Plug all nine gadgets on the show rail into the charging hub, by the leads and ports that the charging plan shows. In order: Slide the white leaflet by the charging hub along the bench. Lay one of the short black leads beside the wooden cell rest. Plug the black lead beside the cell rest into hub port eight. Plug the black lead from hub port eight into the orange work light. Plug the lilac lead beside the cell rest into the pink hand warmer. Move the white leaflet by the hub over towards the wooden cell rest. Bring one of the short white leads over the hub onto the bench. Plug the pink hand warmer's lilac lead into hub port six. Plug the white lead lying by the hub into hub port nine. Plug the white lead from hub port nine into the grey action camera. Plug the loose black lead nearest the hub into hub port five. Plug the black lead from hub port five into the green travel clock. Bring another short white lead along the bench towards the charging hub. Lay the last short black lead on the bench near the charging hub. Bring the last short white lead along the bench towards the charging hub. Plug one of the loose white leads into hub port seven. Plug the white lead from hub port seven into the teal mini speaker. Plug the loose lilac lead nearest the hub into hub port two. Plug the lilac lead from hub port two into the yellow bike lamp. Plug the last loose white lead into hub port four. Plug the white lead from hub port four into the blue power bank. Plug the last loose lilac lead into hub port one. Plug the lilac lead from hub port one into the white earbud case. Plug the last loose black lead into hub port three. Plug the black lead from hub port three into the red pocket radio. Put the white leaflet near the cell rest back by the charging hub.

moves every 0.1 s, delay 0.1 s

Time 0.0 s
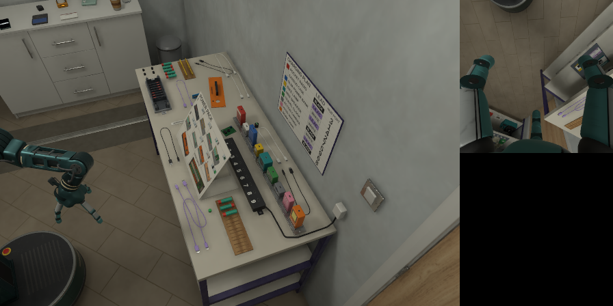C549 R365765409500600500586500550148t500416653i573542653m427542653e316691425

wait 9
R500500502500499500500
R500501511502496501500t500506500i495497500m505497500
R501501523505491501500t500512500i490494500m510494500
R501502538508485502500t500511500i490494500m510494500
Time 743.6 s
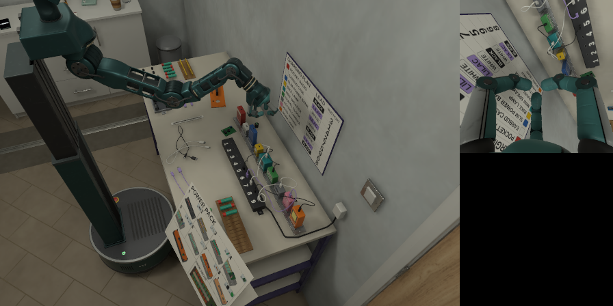C549 R537725500538592511428522566018t500483637i515509636m485509636e446709508

R500485500e499483500
R500490500e499488500
Re499494500
hold
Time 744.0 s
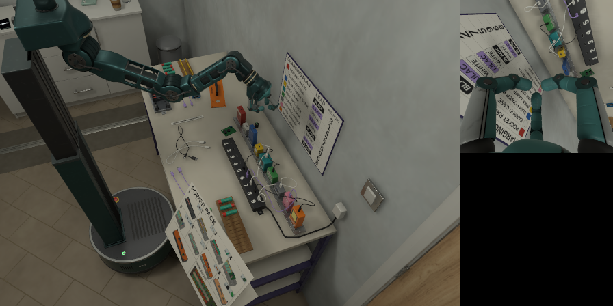C549 R537719500538592511428522566018t500483637i515509636m485509636e445702508

hold
hold
hold
R493507499501503502500t500501499
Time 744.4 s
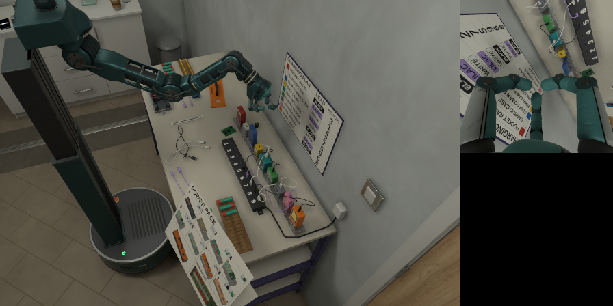C549 R537719500538592511428522566018t500483637i515509636m485509636e445702508

R486518497503507504500t500503498i497498498m503498498
R478531495505511506500t500501500i499499501m501499500
R472539493506514507500t500501499i498499499m502499499
R467543493506516508500t500499501i501500501m500500501
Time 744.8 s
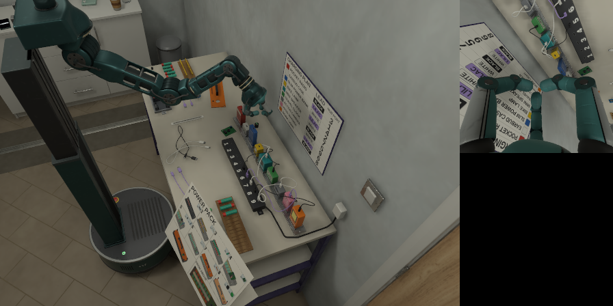C549 R530728499534593512436514575015t500485636i514508636m486508636e443707508

R466542494506517508500
R465541494505517508500
R465541494505516508500
R464541495505516508500
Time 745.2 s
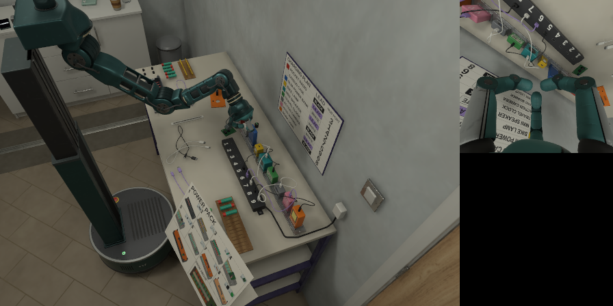C549 R516745496527596512455501589016t500484636i514508636m486508636e435719508

R464540495505516507500
R463539495504516507500
R462539496504516507500
R461538496504517507500
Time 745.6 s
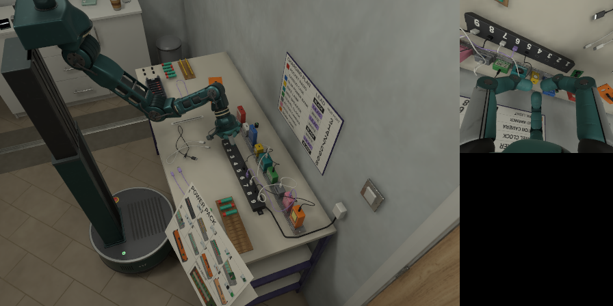C549 R500762494520597513477492597016t500484636i514508636m486508636e425729508

R461538496504517507500
R460537496504517507500
R459536497503516507500
R459535497503516507500
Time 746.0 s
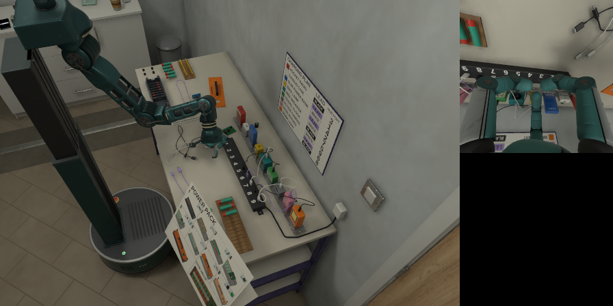C549 R484778493515598515503485599016t500484636i514508636m486508636e414737508

R459534497503516507500
R457534498503517507500
R456533498502517507500
R456532498502517506500
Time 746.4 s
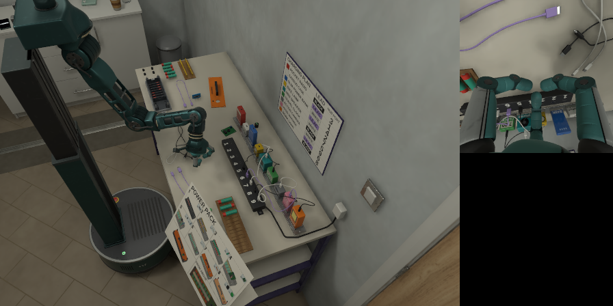C549 R466792492509598516528482594016t500484636i514508636m486508636e403744508

R457530499502516506500
R461526500501514506500
R468521500501511505500
R477515500501508504500
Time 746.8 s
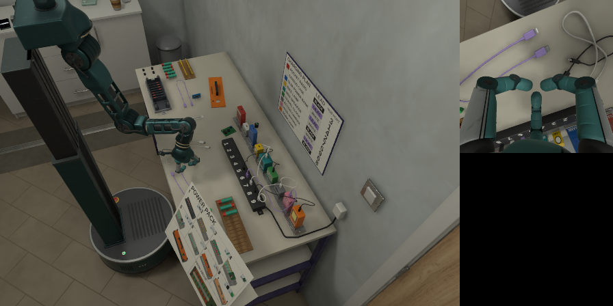C549 R449804491505599516549483586016t500484636i514508636m486508636e391748508

R484511499500506503500
R491506500500504502500
R495503500500502501500
R498501500
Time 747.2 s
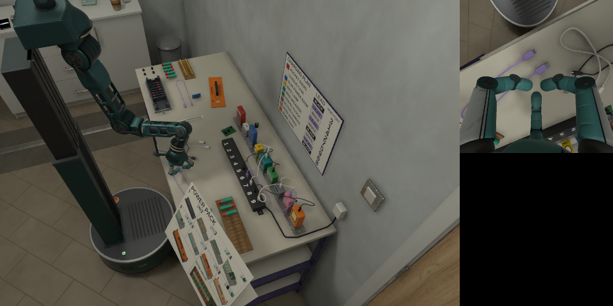C549 R443808491503599517556485581016t500484636i514508636m486508636e386749508

hold
hold
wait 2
R500507503500499503500
R499515506499497506500
